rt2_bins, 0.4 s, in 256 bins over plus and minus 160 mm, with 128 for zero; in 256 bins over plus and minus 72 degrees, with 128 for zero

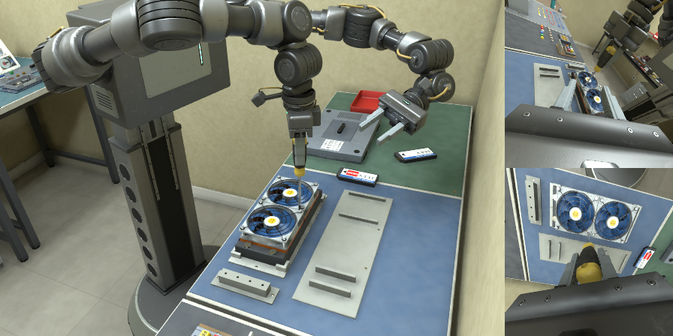R 512 21 227, 0 0 -100, -69 72 0, 33. L 595 191 236, -24 -93 -27, -95 16 28, 46. Base. Camera 1023 -608 717, -61 58 -54, 72 69 -7

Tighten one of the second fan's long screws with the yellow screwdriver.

0 127 128 128 128 128 216 254 128 128 128 128 128 128 147 128 128 128
